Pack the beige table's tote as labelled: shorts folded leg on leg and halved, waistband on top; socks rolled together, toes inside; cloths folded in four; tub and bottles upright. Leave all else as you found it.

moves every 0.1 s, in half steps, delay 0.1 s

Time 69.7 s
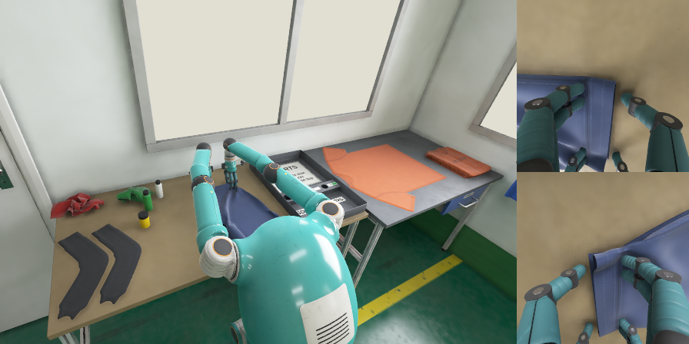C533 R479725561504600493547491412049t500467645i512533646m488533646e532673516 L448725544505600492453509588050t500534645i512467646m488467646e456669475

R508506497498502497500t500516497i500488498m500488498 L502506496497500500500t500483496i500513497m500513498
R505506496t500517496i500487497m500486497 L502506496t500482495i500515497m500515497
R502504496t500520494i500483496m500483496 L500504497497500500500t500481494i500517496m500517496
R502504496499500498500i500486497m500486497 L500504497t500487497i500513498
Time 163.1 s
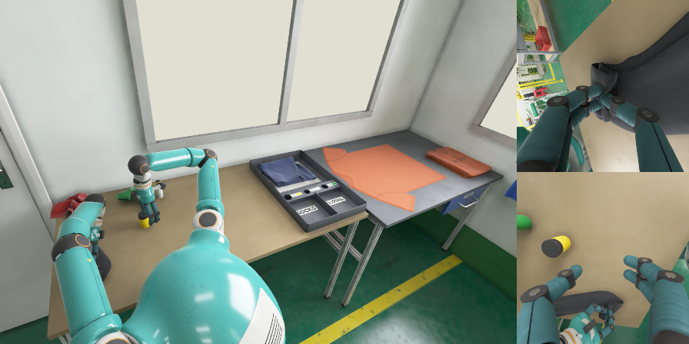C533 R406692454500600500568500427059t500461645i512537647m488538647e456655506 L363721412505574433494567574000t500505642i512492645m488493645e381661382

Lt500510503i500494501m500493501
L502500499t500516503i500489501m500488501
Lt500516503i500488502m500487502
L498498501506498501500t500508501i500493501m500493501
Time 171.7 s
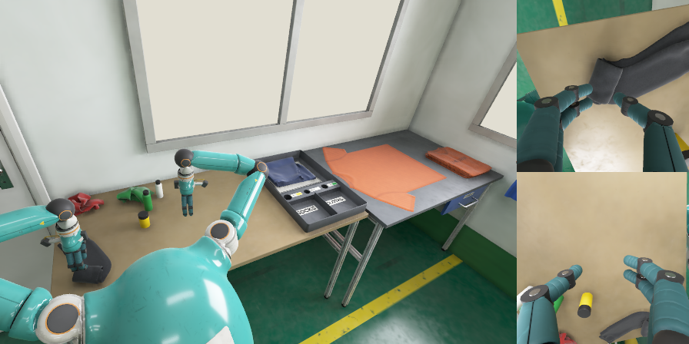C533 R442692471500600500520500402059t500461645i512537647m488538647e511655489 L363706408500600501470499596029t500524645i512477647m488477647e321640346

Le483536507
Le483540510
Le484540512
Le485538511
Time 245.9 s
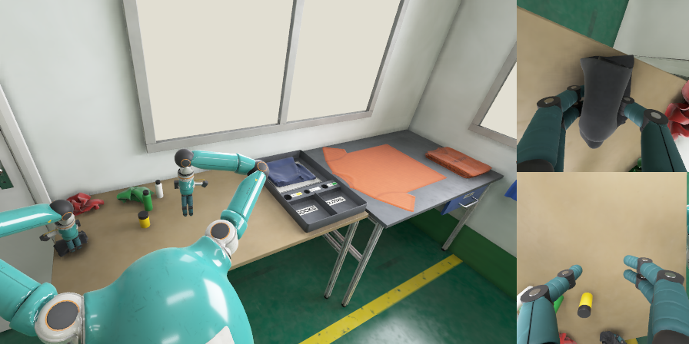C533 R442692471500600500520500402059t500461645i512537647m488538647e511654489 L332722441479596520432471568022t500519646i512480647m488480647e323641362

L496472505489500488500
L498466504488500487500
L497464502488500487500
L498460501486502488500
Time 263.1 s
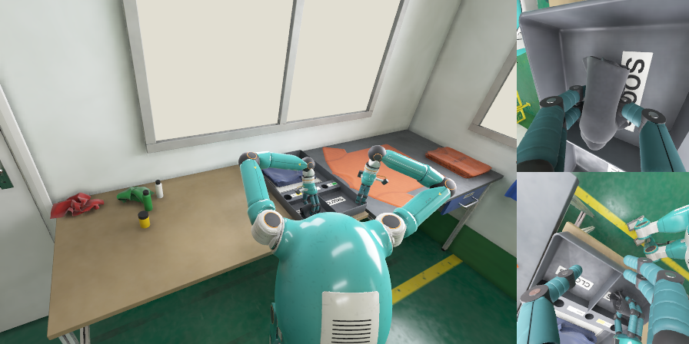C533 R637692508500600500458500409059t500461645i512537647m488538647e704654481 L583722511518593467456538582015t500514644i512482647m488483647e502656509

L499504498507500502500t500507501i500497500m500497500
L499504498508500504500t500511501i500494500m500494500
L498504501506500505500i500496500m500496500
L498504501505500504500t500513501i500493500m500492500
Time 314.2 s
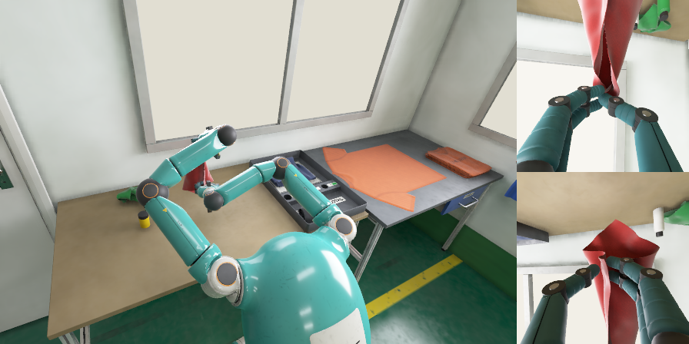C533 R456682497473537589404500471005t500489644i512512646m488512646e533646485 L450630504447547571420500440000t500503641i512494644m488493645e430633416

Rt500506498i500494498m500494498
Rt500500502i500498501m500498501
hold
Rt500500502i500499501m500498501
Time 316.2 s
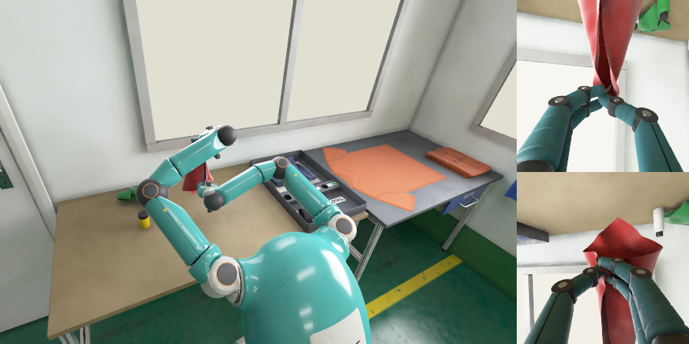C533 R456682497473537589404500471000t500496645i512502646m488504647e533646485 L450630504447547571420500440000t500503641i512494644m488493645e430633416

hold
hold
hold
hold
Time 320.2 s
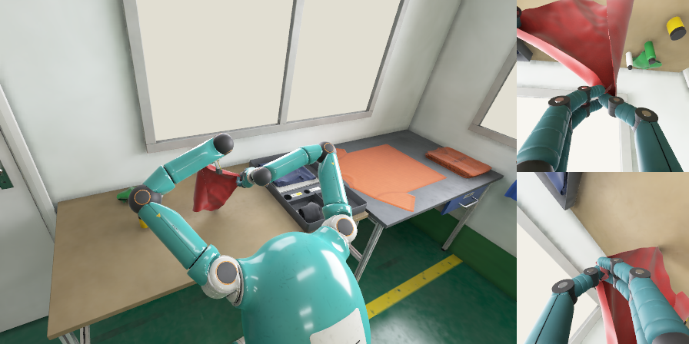C533 R496678510465558574477571434000t500497645i512500646m488504647e581634502 L456649492462570561415500448000t500503641i512495644m488493645e425637413

R518476504503482480500e531508509 L504514492495502496500
R519476506504482482500e530504503 L504516492494502495500
R518474504504482482500e529498499 L506516491492502496500
R517470503504482482500e524500499 L506514491493502498500
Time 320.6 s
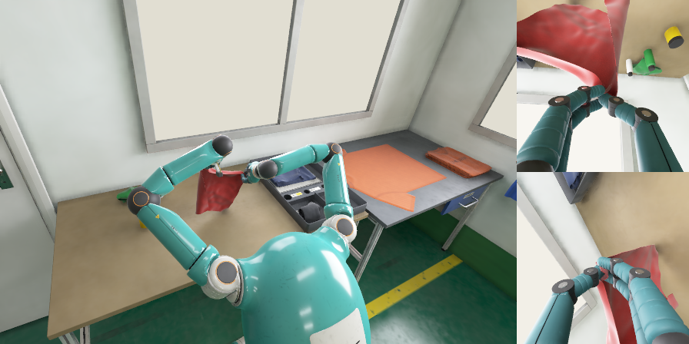C533 R500672511464561570497575434000t500497645i512500646m488504647e588635503 L458653490465574558414500449000t500503641i512495644m488493645e424638413

R515468504505482479500e518506504 L506514491495502496500
R514468502505482479500 L504514492495502496500
R513466501504482482500 L504514492495502496500
R512464499504482482500 L505516489495502496500
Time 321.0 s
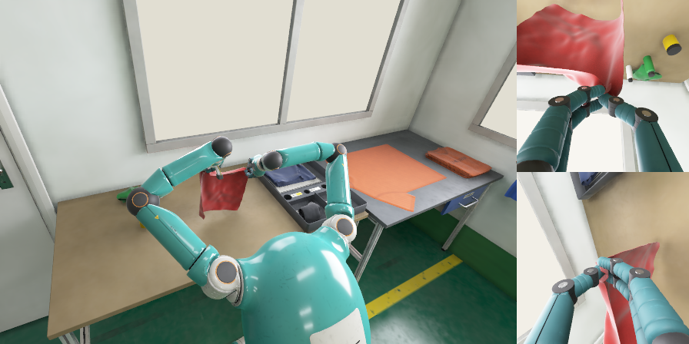C533 R503665512464564567518576437000t500497645i512500646m488504647e592634502 L459656488468577556413500450000t500503641i512495644m488493645e423639412

R509466499504482482500 L505514489495502496500
R506474501502486486500 L502510493496502498500
R503484500501492492500e498502501 L500506497497502500500
L502504499
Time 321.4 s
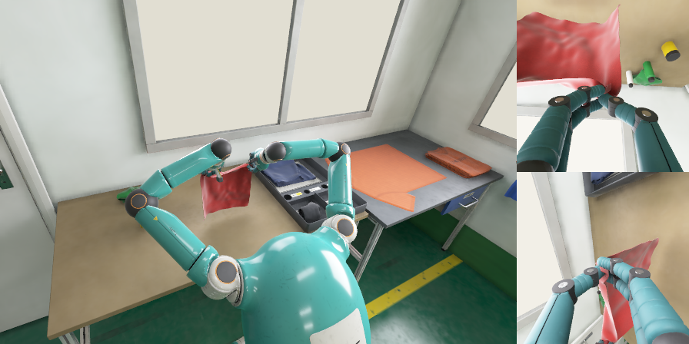C533 R504659511464567565532574441000t500497645i512500646m488504647e593633502 L459658486470579554413500452000t500503641i512495644m488493645e422640412

R500498500502500499500
hold
hold
hold
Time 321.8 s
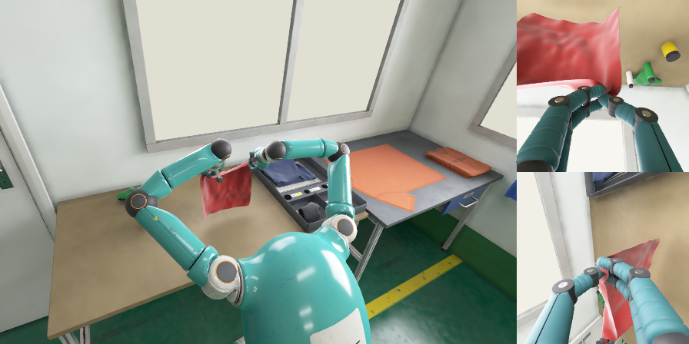C533 R504659511464567565532574441000t500497645i512500646m488504647e593633502 L460659486470579554412500452000t500503641i512495644m488493645e422640412

hold
hold
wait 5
R504500492499498498500 L504500492499500498500
R510500483496498498500 L510500483496500498500
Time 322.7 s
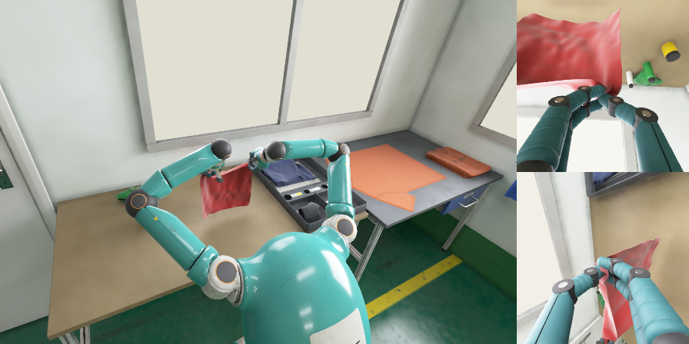C533 R505659511464567565532574441000t500497645i512500646m488504647e593633502 L460659486470579554412500452000t500503641i512495644m488493645e422640412

R517500473495500496500 L516500474496500498500
R522500466491500494500 L520500466495500496500
R523502463490500493500 L522502462492500496500
R521504465487500492500 L520504463491500494500
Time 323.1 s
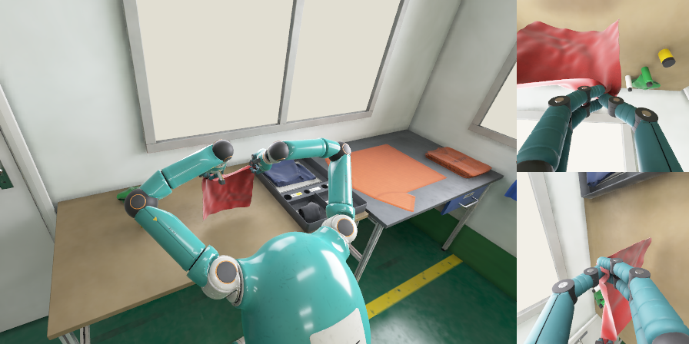C533 R509659505466571561535570438000t500497645i512500646m488504647e594632501 L463659479472581551412500452000t500503641i512495644m488493645e423639410

R520508466483500490500 L518510467490500493500
R519512471482500489500 L517516473487500492500e502488489
R509526486487500492500 L508528487e499492488
R500536503 L498538501e495502489
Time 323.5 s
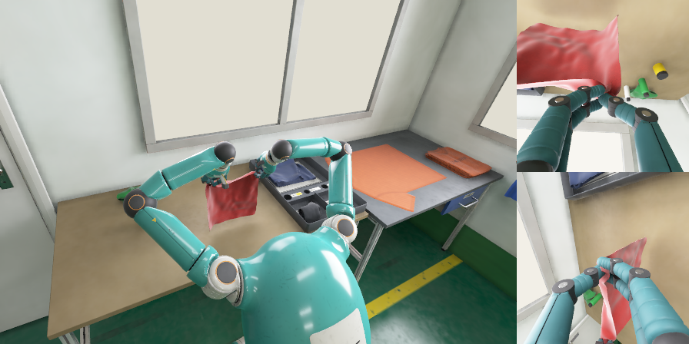C533 R513662498471580552539560430000t500497645i512500646m488504647e594632501 L467662473476586544412500452000t500503641i512495644m488493645e422637408

R494542512 L493542510499500498500e495500486
R492542513 L491540514e498492484
R492540516 L490536517e499496491
R488536521501500502500 L488536521e495512504
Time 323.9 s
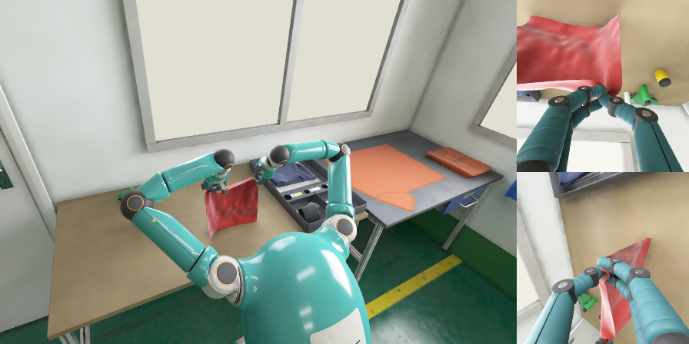C533 R511671500471581551539559429000t500497645i512500646m488504647e594636503 L466671475476587543413500451000t500503641i512495644m488493645e421637406

R484534526 L484534526
R483530527503500500500 L484530529
R483526527 L484526529
R484526529501500502500e498512507 L482526530
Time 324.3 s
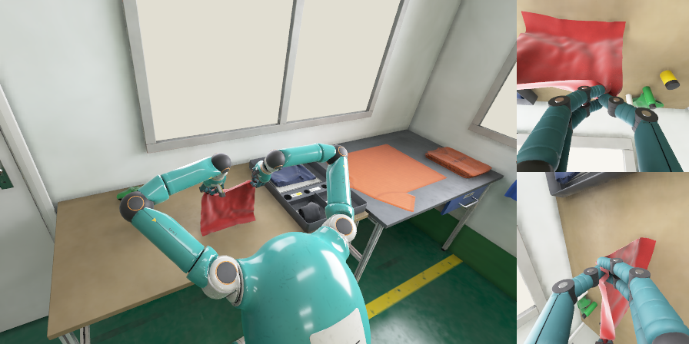C533 R508678506471580553539560430000t500497645i512500646m488504647e592640505 L462678481476587543413500452000t500503641i512495644m488493645e420641408

R484526532501500502500 L482526530
R482526530 L482526530
R483528527501498502500 L484528529
R484528529 L483528527
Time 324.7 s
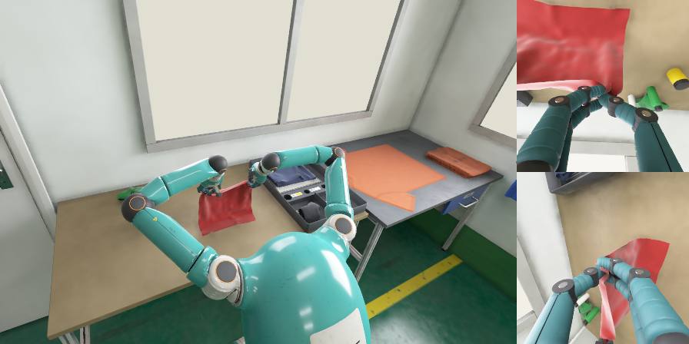C533 R504684512471579553539561431000t500497645i512500646m488504647e591643507 L459684488476587543413500452000t500503641i512495644m488493645e420645411

R485528531503500500500 L484528529
R484528529503500500500 L484528529
R481530529501500502500 L483528527
R481528529501500502500 L483528527
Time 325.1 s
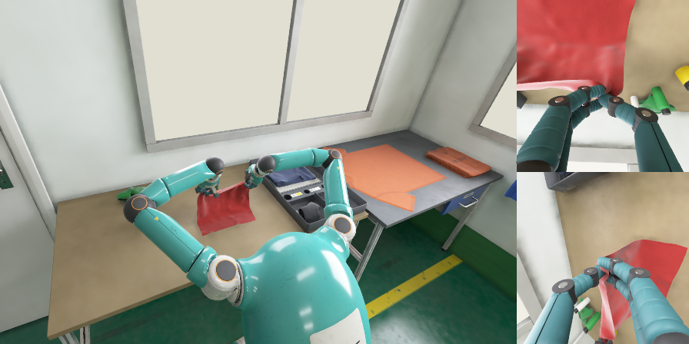C533 R501690519470578554538562432000t500497645i512500646m488504647e589647509 L455690494476587543413500452000t500503641i512495644m488493645e419648414

R484528529 L482528530
R484526529503500500500 L484528529e504506512
R484528529504500502500 L484528529e505506514
R483526527 L483524527e502514513
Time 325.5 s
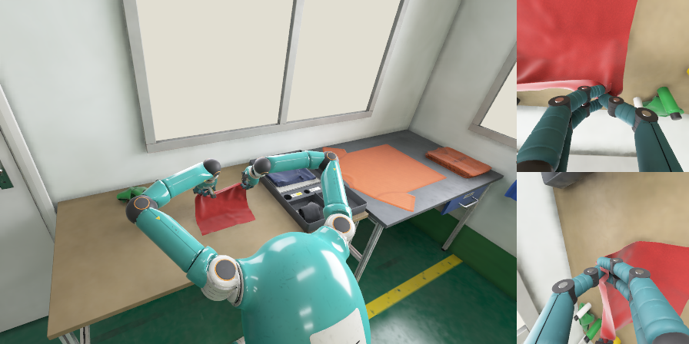C533 R497697527469577556538564433000t500497645i512500646m488504647e587651511 L451697502476587543413500451000t500503641i512495644m488493645e420651417

R488520521 L488520521
R492510513 L492512513501500502500
R496504505 L496504505
Re502494499
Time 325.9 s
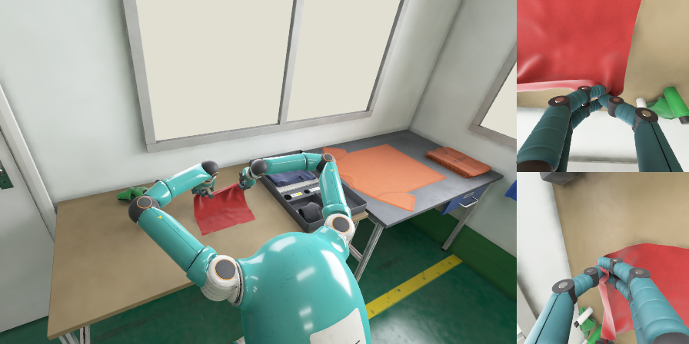C533 R495700530469577556538564433000t500497645i512500646m488504647e586653511 L449700505476587544413500452000t500503641i512495644m488493645e420653419

R500500500
hold
hold
hold
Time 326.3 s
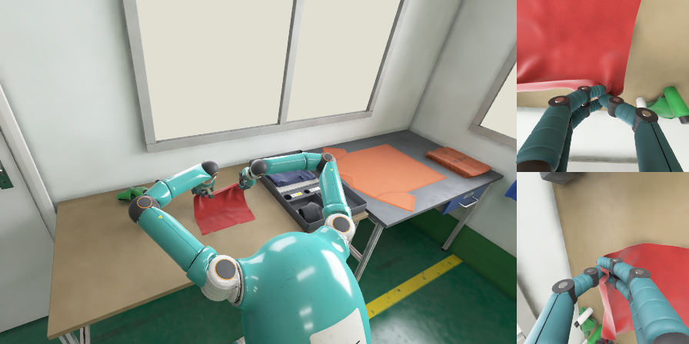C533 R495700530469577556538564433000t500497645i512500646m488504647e586652511 L449700505476587544413500451000t500503641i512495644m488493645e420653419

hold
R504500495501500502500 L502500493
R508500487 L504502485499500498500
R512502479 L506502478
R514504475503500500500 L509504471497500500500
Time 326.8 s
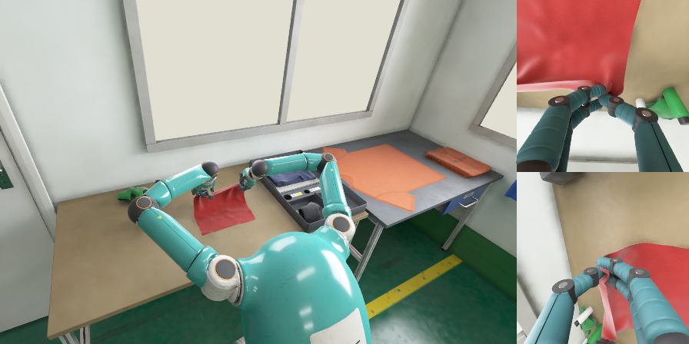C533 R496700528468576556537565433000t500497645i512500646m488504647e587652511 L450700503476587543413501451000t500503641i512495644m488493645e419653417

R516506474 L510506470496500498500
R516508474503500500500 L510508470496500498500
R514508472504500502500 L510510470
R514510472 L512510469497500500500
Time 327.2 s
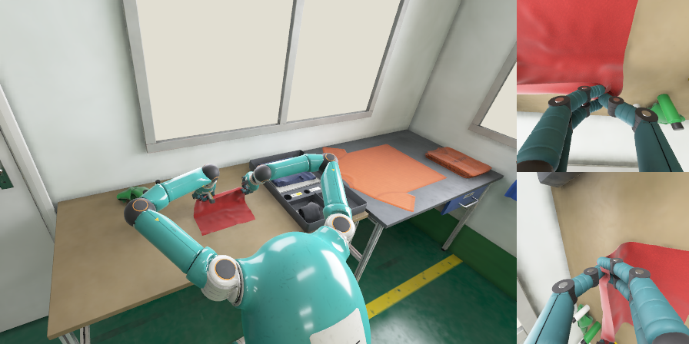C533 R499702522468575558536567435000t500497645i512500646m488504647e589652511 L452702496477588541413500451000t500503641i512495644m488493645e417653414

R516512474501502502500 L512512472
R515514477 L511514475496500498500
R513516478503500500500 L511516475
R513518478 L510518473
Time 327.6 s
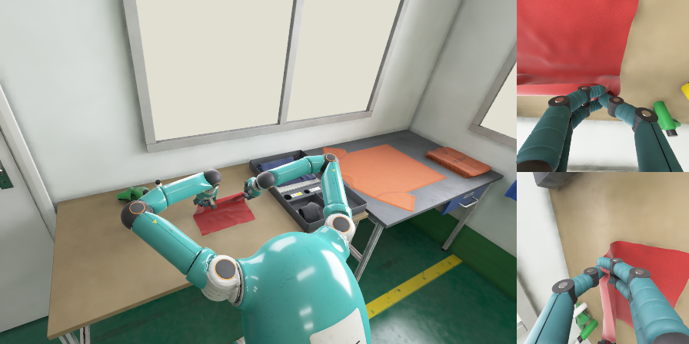C533 R502704516467573560535568436000t500497645i512500646m488504647e589653511 L455705490478589540413500452000t500503641i512495644m488493645e416653412

R512520476503500500500 L510520473497500500500
R512520476 L512522476e486542501
R513520478503500500500 L511522477496502498500e483590515
R512520479504500502500e496502501 L509522479e486610515
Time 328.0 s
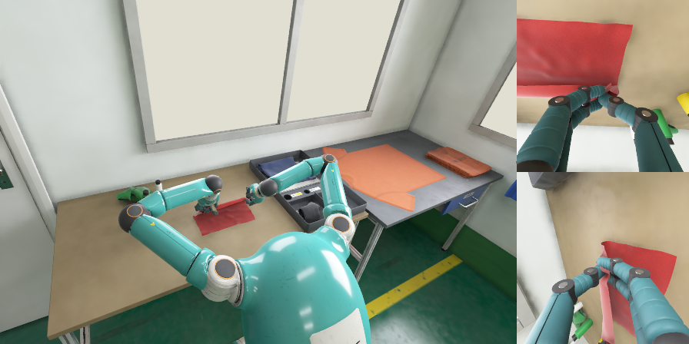C533 R505708511467572561535570437000t500497645i512500646m488504647e588655512 L457709484478590539412500452000t500503641i512495644m488493645e414664412

R510520480 L508522477499500498500e492600513
R512520479 L509522476499498498500e502582513
R512524479500500500500 L509526479497498500500e503574510
R511522482 L509526481497500500500e506566508
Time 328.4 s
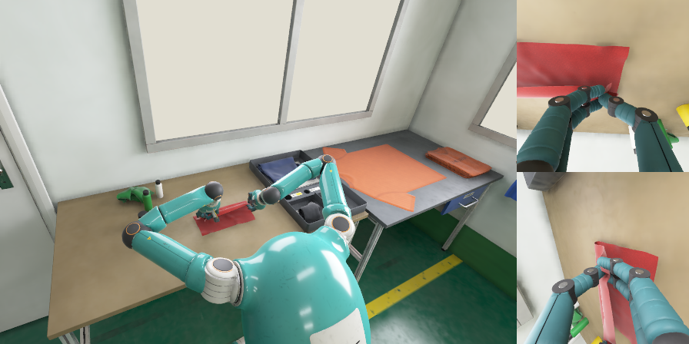C533 R507714506465570562534571438000t500497645i512500646m488504647e586656512 L459715478480591537412500452000t500503641i512495644m488493645e413683415

R511524482 L509526481497500500500e506560505
R511524482503500500500 L509526481497500500500e507550502
R508526484 L505530484494500499500i500513494e503540498
R506526488 L503528488493500498500m500515493e502526496
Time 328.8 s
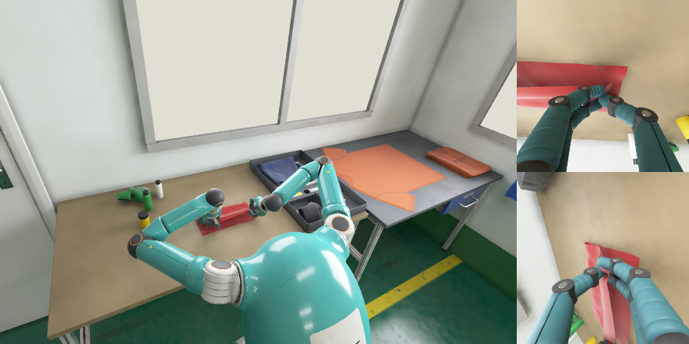C533 R509718502465569563533572439000t500497645i512500646m488504647e583659513 L461720475481591535412500452000t500503641i512495644m488493645e414694415

R507522492 L503522490e501516494
R505512496 L502514496497500500500
R502506499 Lt500485492
hold
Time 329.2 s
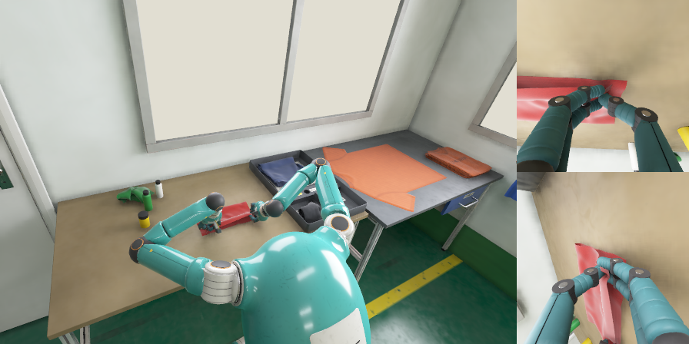C533 R510722500465569563533572439000t500497645i512500646m488504647e582661513 L462724473482593533412500452000t500503641i512495644m488493645e415697415

R501500502 L499500498
Li500514493
Lt500485491m500516492
Rt500523486
R500496503t500515490i500491494m500486492 Lt500491495i500510496m500511495
R498494504t500505497i500499499m500495497 Lt500503501i500500499m500501499
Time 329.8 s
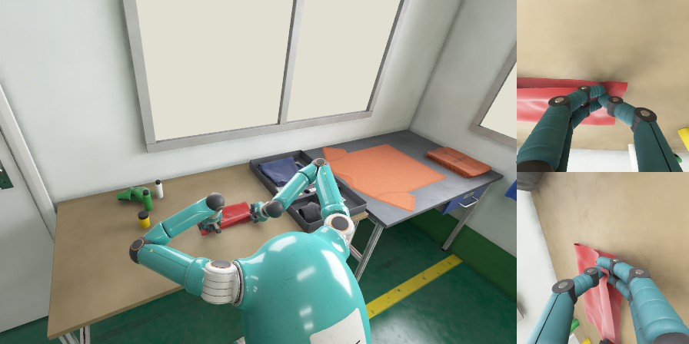C533 R510722500465569563533572439000t500497645i512500646m488504647e582661513 L462724473482593533412500452000t500502642i512494645m488493645e415697415

R499494506t500488500i500513500m500509499 Lt500513504i500492502m500493501
R499494506t500494501i500508501m500503500 Lm500494501
R496494505t500485501i500516501m500512500 Lt500518503i500488502m500489501
R496496505t500494500i500507501m500505500 Lt500507501i500495501m500495501
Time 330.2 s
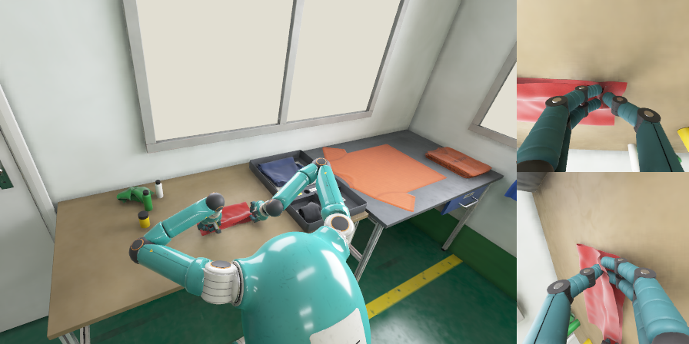C533 R510721501465569563533572439002t500490645i512508646m488509646e583660513 L461724473482593533412500452008t500513645i512488646m488488646e414697414

R498496504t500489500i500512500m500511500 Lt500508500i500492500m500492500
R498494501t500497500i500503500m500504500 Lt500502500i500497500m500496500
R504496495493500498500t500494500i500506500m500507500 L501496494496502498500t500503500i500495500m500495500
R512496489486502495500 L502490486490506497500t500503500m500496500e491476494
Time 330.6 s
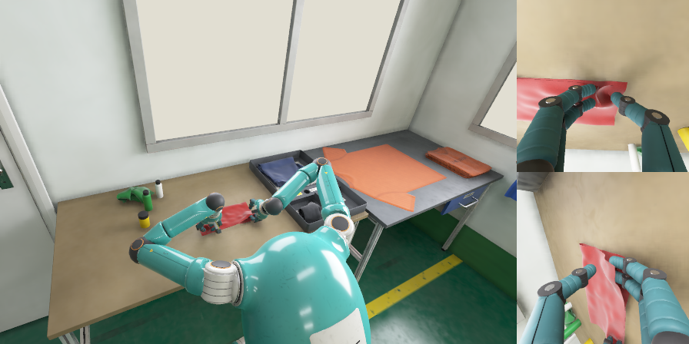C533 R509720502466570563534571439020t500481645i512518646m488518646e584660513 L462724473482593532412500452024t500521646i512481647m488481647e414696414

R517494485480504493500t500495500i500505500m500505500 L500482480486512495500i500497500e487458489
R517492483475506489500i500504500m500504500 L497478480484516495500t500503500i500497500m500497500e489454488
R516488488474510492500 L495478484485518496500e492454489
R511482495475516496500t500498500i500502500m500502500 L495478489486522498500e491452487
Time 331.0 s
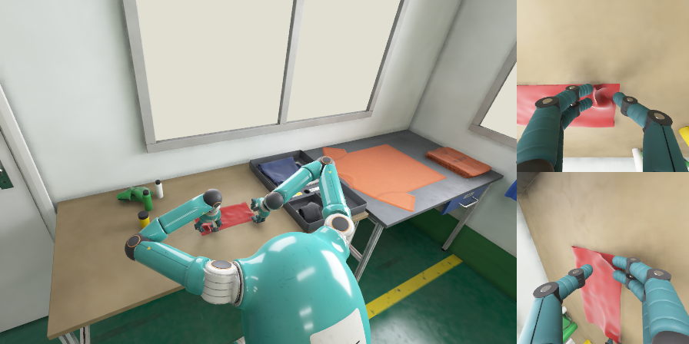C533 R513719498472581551535558427030t500476645i512523646m488523646e588656512 L461720469487596524408498461030t500524646i512477647m488477647e412687412

R509474499476520498500 L496478491489524498500e493454488
R508470501476520498500t500498500i500502500m500502500 L494480492489524498500t500501500i500499500m500499500e492460486
R507468502476520498500 L494480492489524498500e496458488
R506468501476520498500t500498500i500502500m500502500 L495480494489524498500t500502500i500498500m500498500e500464493
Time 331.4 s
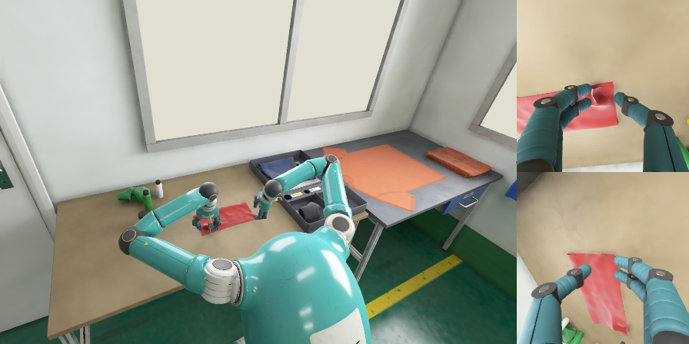C533 R515714498480590539524543413033t500474645i512525647m488525647e592654511 L460716466492598517402496478032t500525646i512476647m488476647e410677409

R503470500479522498500 L494480495490524500500m500499500e498476494
R501476502482524499500 L491482494490522500500m500499500e498480494
R497478502484526499500 L491480494490522500500m500499500e500482497
R497480502490528500500t500499500i500501500m500501500 L492478496492524499500t500501500i500499500e499476496
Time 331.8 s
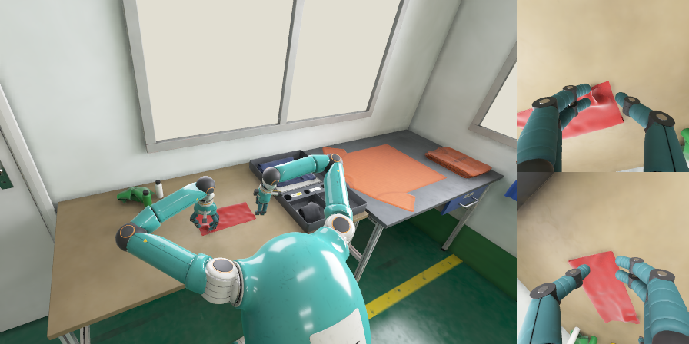C533 R516707498486595527508528404036t500473645i512526647m488526647e593651510 L459711465495599510400495496035t500527646i512474647m488475647e410672408

R496484501491530501500 L490482497494526499500e500482493
R494482502491530501500i500501500 L489482498497526500500m500499500
R491480504492530499500 L487480499497526500500
R491484504492530499500t500499500i500501500m500501500 L487482499497524500500t500501500i500499500m500499500e501488494
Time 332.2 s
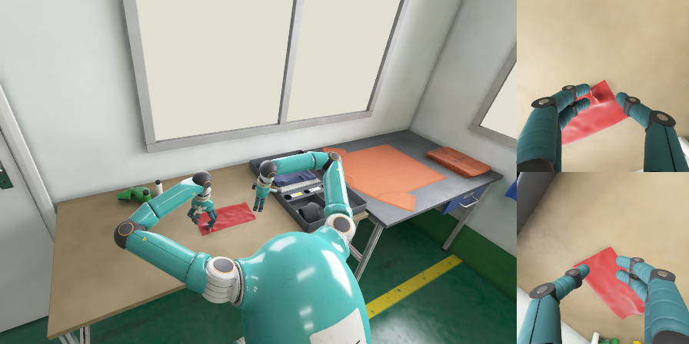C533 R515703498491597522485521403038t500472645i512527647m488527647e590649510 L457707464497600507401496517037t500528646i512474647m488474647e410669407

R488484504493530500500 L487482502497524500500e501484494
R488484504491530501500i500501500m500501500 L487482502497526500500m500499500e500486493
R486484505490530500500 L485482503497526500500e502484496
R485484506492530499500t500499500i500501500m500501500 L484482505498526501500t500501500i500499500m500499500e502478493
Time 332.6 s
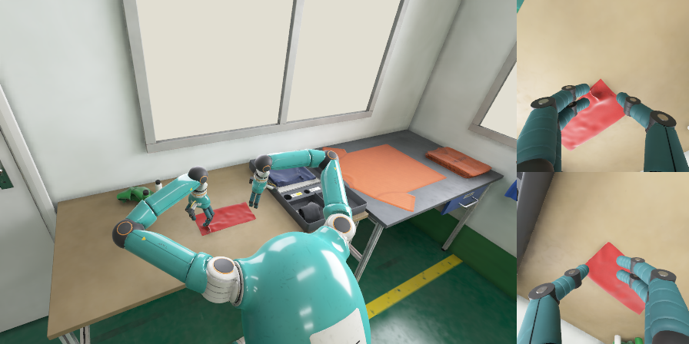C533 R513700499496598517463514408039t500471645i512528647m488528647e586648509 L454703464499600505407497536038t500528646i512473647m488473647e410666405

R482486506493528500500 L484482505498526501500m500499500
R479488505491528501500t500499500i500501500m500501500 L483482507497526500500t500501500i500498500m500499500
R479488508491530501500 L481482509497526500500m500499500e503486500
R478488507493530500500t500499500i500501500m500501500 L480482510497526500500t500501500m500499500e503480498
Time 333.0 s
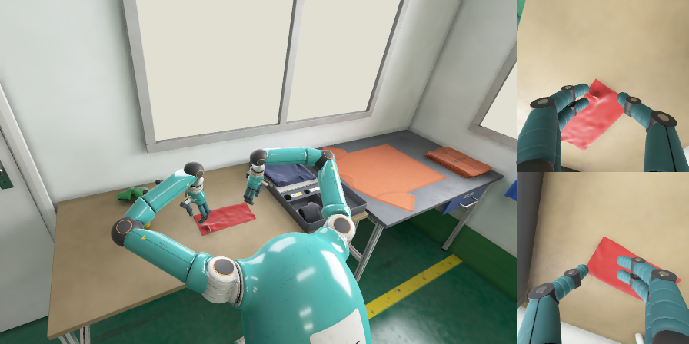C533 R508696500499599510441507420041t500470646i512528647m488529647e581647509 L449698466499600503417498556041t500529646i512471647m488472647e411663405

R478490507493530500500 L480482510497526500500m500499500e504486502
R475492506490530500500t500499500i500501500m500501500 L480484510497526500500t500501500m500499500e505486504
R471492508490530500500 L479484513498526501500m500499500e507478502
R471492508493528500500 L479482513498524501500e507474500
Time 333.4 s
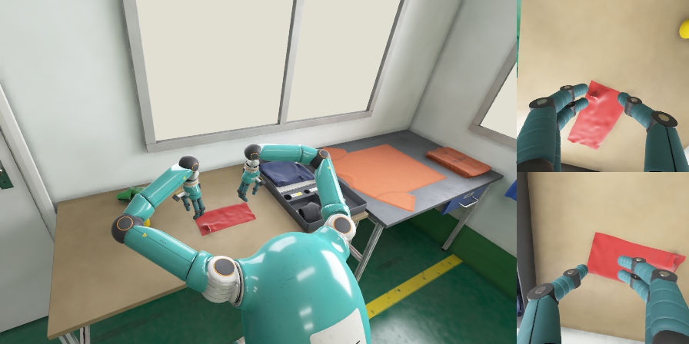C533 R502694502500600503424502435043t500469646i512529647m488529647e576646508 L445694469500600501430499571042t500530646i512471647m488471647e412659405

R479494505496522501500 L484486509498518501500
R486498505497514502500 L490492507500510500500
R492500503498506501500 L495498504500504500500
hold
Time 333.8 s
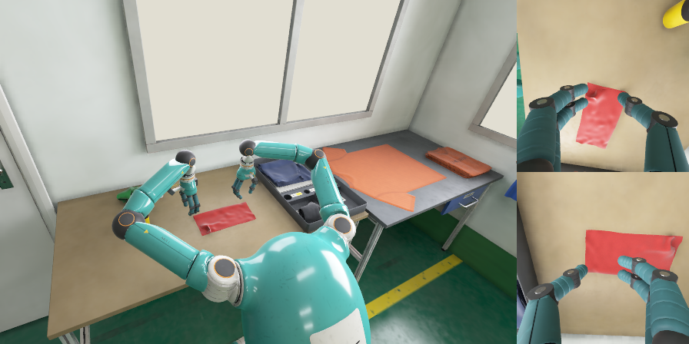C533 R499694503500600500417500444043t500469646i512529647m488529647e573647507 L443692470500600500437500578042t500530646i512471647m488471647e413657406

hold
hold
R490506497
R476514495500502500500t500499500i500501500m500501500
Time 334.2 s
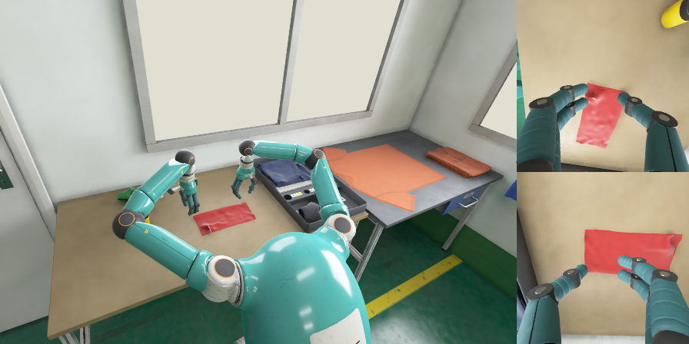C533 R499694503500600500417500444043t500469646i512529647m488529647e572647507 L443692470500600500437500578042t500530646i512471647m488471647e413657406

R465524493500504500500
R457532492500506500500e460508492
R456540490500506500500
R457542489500506500500i500501500m500501500
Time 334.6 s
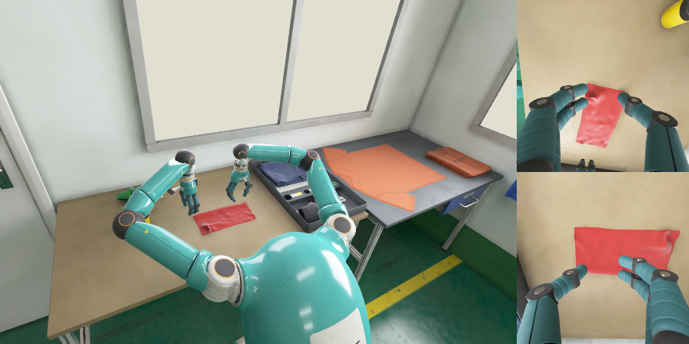C533 R491699501500600500415500447044t500469645i512530647m488530647e563649506 L442692470500600500437500578042t500530646i512471647m488471647e413657406

R461546491500506500500
R465548493501506502500
R470552492501506502500
R474552492500504500500
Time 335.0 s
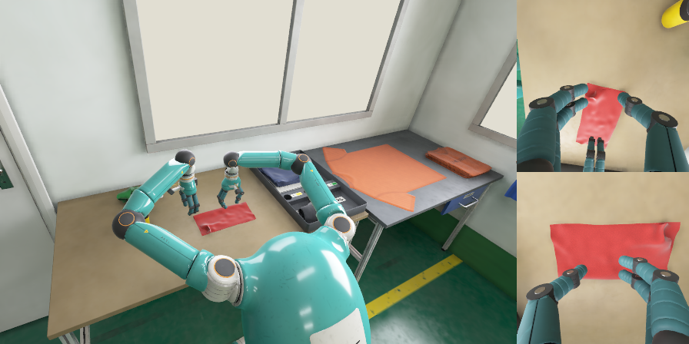C533 R481711499500600501413500451045t500468645i512531647m488531647e556655505 L442692470500600500437500578042t500530646i512471647m488471647e413657406

R481556494e480522497
R489554498500502500500
R496540498
R500526500
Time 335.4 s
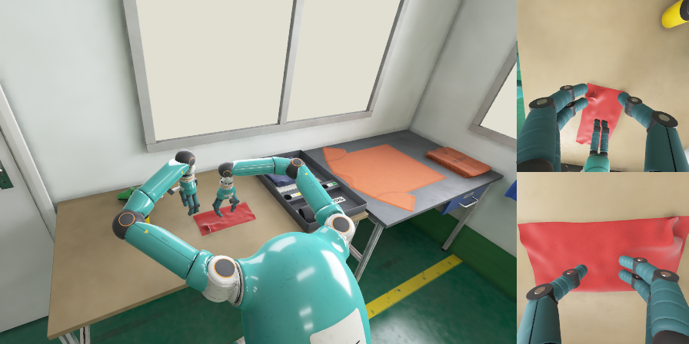C533 R478723498501600500412501453045t500468645i512531647m488531647e552660505 L442692470500600500437500578042t500530646i512471647m488471647e413657406

R500514500
R500504500
hold
hold
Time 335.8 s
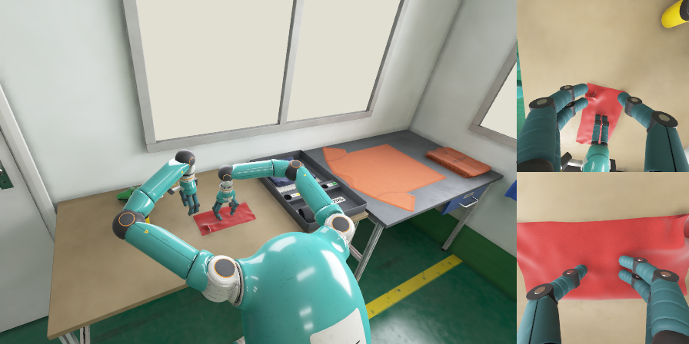C533 R479724499501600500412501453045t500468645i512531647m488531647e552661505 L442692470500600500437500578042t500530646i512471647m488471647e413657406

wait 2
R500502500
R500506500
R500508500
R500508500
R500508500
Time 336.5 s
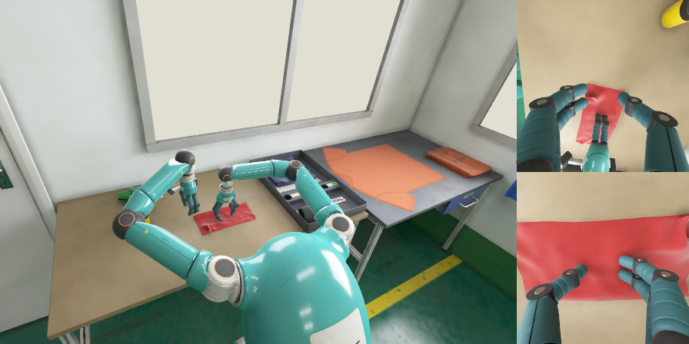C533 R479725499501600500412501453045t500468645i512531647m488531647e552661505 L442692470500600500437500578042t500530646i512471647m488471647e413657406

R500508500
R502508499
R502508499500500500500
hold
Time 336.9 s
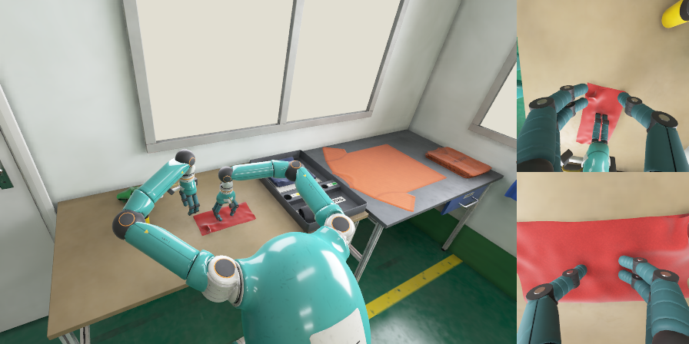C533 R478726498500600500412500453045t500468645i512530646m488530646e553662505 L443692470500600500437500578042t500530646i512471647m488471647e413657406

hold
Rt500505500i500497500m500497500
Rt500509498i500493499m500493499
Rt500513497i500491498m500491498
Rt500513497i500489498m500490498
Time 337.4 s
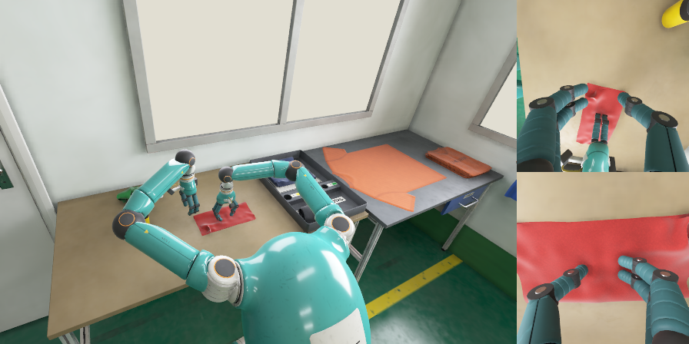C533 R478726498500600500412500453037t500473645i512527646m488527646e553662505 L443692470500600500437500578042t500530646i512471647m488471647e413657406

Rm500492499
Rt500503500i500496500m500496500
R501506502t500500501i500499501m500498501
Rt500498502m500500502
